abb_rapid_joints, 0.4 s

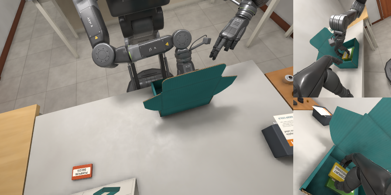R joints 56 -3 -80 89 18 -93 79, 427 133 869, 0 0 -100, 100 4 0, 44, tips 16 15 124, 24 74 125, 6 74 125, -10 43 56, -22 41 51. L joints 4 104 -33 126 134 -19 -64, 321 299 948, 11 -15 -98, -57 80 -19, 96, tips 15 13 123, 23 -102 126, 6 -106 126, -10 -40 66, -21 -39 60. Torso joints 334. Base. Camera 763 -57 1467, -49 -1 -87, 19 97 -12
T_ROB_R: MoveAbsJ [55.7,-2.8,-80.1,88.7,17.5,-92.9,79.2], vmax, fine, tool0;
T_ROB_R: g_MoveTo 44.4;
T_ROB_R: Set_thumb [15.6,14.5,124.2];
T_ROB_R: Set_index [24.1,74.2,125.3];
T_ROB_R: Set_middle [6.4,73.6,125.2];
T_ROB_R: Set_ring [-10.0,43.3,55.9];
T_ROB_R: Set_little [-21.7,41.4,51.1];
T_ROB_L: MoveAbsJ [3.8,103.5,-32.6,126.3,134.2,-19.2,-63.5], vmax, fine, tool0;
T_ROB_L: g_MoveTo 96.0;
T_ROB_L: Set_thumb [14.6,12.5,122.9];
T_ROB_L: Set_index [23.5,-101.9,125.5];
T_ROB_L: Set_middle [6.4,-106.3,125.5];
T_ROB_L: Set_ring [-9.7,-40.2,66.1];
T_ROB_L: Set_little [-21.4,-38.6,60.0];
Set_torso [334.4];
Set_base [0.0,0.0,0.0];

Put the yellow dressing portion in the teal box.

T_ROB_R: MoveAbsJ [58.2,-2.1,-86.2,86.6,20.3,-88.6,84.1], vmax, fine, tool0;
T_ROB_R: g_MoveTo 29.8;
T_ROB_R: Set_thumb [15.6,26.5,122.2];
T_ROB_R: Set_index [22.7,68.0,124.4];
T_ROB_R: Set_middle [6.1,67.4,124.1];
T_ROB_R: Set_ring [-10.2,43.6,55.6];
T_ROB_R: Set_little [-21.3,41.4,51.1];
T_ROB_L: MoveAbsJ [4.2,103.7,-32.9,126.3,134.5,-19.4,-63.7], vmax, fine, tool0;
T_ROB_L: Set_thumb [14.6,12.7,123.4];
T_ROB_L: Set_index [23.9,-105.9,124.0];
T_ROB_L: Set_middle [6.5,-106.4,125.5];
T_ROB_L: Set_ring [-9.8,-40.2,66.0];
T_ROB_L: Set_little [-21.1,-38.4,60.5];
Set_torso [333.0];
